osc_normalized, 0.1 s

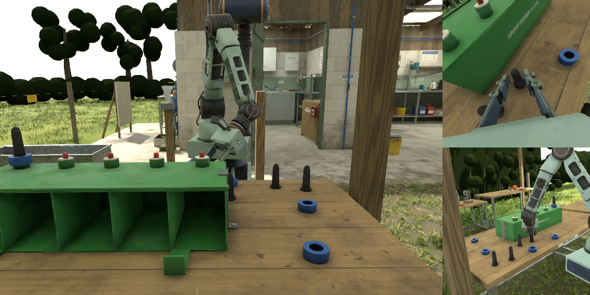R 494 50 69, 59 -49 -64, -64 -77 0, 38. Base. Camera 1346 255 350, -96 -16 -21, -16 99 -1

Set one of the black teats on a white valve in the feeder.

[0.017, -0.012, -0.039, 0.000, 0.000, 0.000, 0.45, 0.000, 0.000, 0.000]
